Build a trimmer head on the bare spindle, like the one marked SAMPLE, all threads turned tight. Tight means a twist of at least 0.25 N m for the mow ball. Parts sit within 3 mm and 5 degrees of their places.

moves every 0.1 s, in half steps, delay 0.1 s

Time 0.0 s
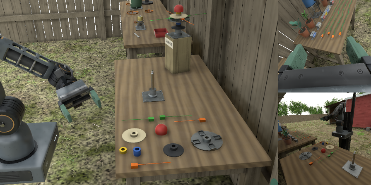C529 R448627453554526420416518450094e348573483

hold
B500500504
B500500515
B500500530
B500500545
R500500503 B500500556
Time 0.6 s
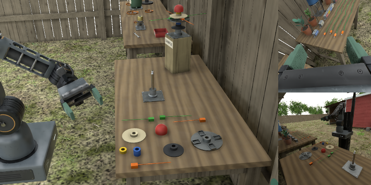C529 R450627461560526424420518443094e348573483

B500500565
B500500571
B500500574
B500500574
B500500570
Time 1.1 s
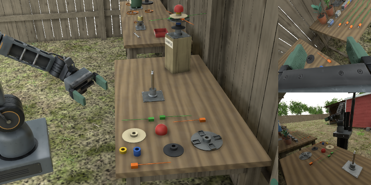C529 R453627487577526442437518424094e349573482

B500500564
B500500554
B500500542
B500500529
R501500499 B500500514
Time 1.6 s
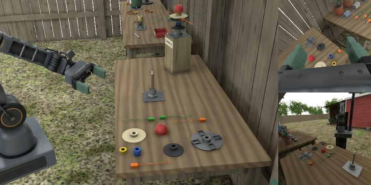C529 R451627506587526457452518414094e350573481

B503500508
R501500499 B510500515
B519500531
B527501546
R500500503 B533502559
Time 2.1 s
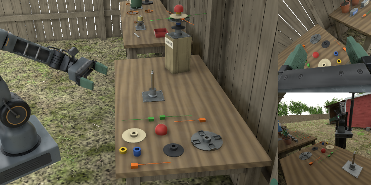C529 R455627518590526465460518410094e356573485

B539502567
R500500503 B543503571
B544503573
B543503573
B541503567
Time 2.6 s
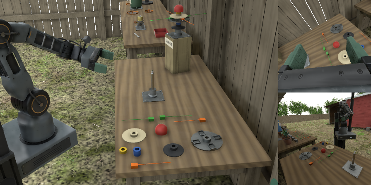C529 R460627559596526490485518403094e373573501

B537502561
B531502551
B523501538
R500500497 B515501524
B506501509
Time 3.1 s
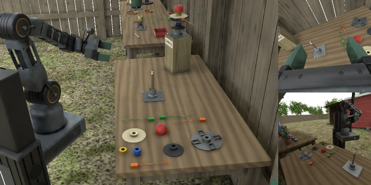C529 R457627586596526507502518402094e382573513

R501500496
hold
hold
hold
hold
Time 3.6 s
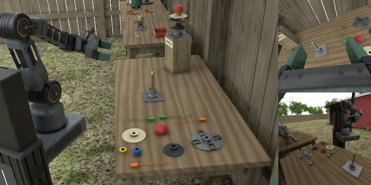C529 R457627585596526507502518402094e382573513

hold
R517504500499504501492 B500500500
R538510499497506503476
R562520494496510504500
R578528487494514506472
R592536476493516507500
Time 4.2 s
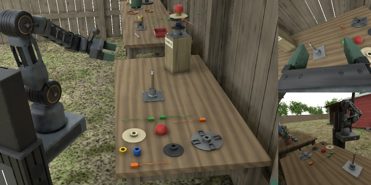C529 R469631584596529499494515401070e384571524

R600544467493516510500
R600550456494516511500
R598554448494516511500
R592556439496516513500
R585560432497516514500
